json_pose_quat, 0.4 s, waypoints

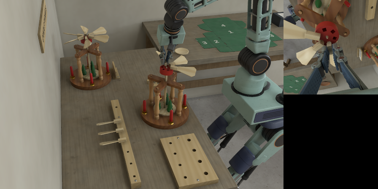R 418 -76 277, -3 -38 -92, 100 -7 0, 11. Base. Camera 823 1000 900, -22 -79 -58, -96 27 -1
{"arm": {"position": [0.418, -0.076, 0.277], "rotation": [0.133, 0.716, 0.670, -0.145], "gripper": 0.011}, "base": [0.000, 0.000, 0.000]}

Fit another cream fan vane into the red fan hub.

{"arm": {"position": [0.418, -0.076, 0.273], "rotation": [0.133, 0.714, 0.671, -0.145], "gripper": 0.026}}
